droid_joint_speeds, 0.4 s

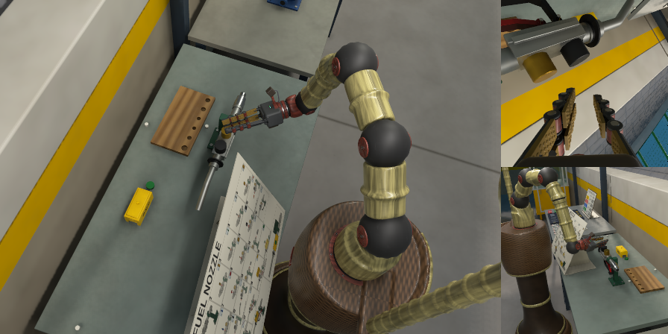R joints 64 47 30 87 82 80 46, 506 -358 278, 84 50 -20, -36 80 48, 28. Torso joints 424. Base. Camera 366 435 1556, 2 -46 -89, -97 -23 9

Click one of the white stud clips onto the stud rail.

[-0.35, 0.38, -0.54, -0.75, -0.99, -0.47, 1.24, 0.79, 0.000, 0.000, 0.000, 0.000]
